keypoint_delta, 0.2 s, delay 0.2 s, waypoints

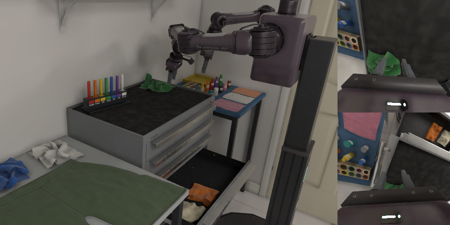R 229 446 1711, -17 98 -4, -12 -6 -99, 42. L 48 494 1649, -10 96 26, -44 19 -88, 43. Base. Camera 1545, 3 39 92, 100 -7 0

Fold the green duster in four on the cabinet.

R500499499501501500501501500 L513515515481495502481502493 B500501500
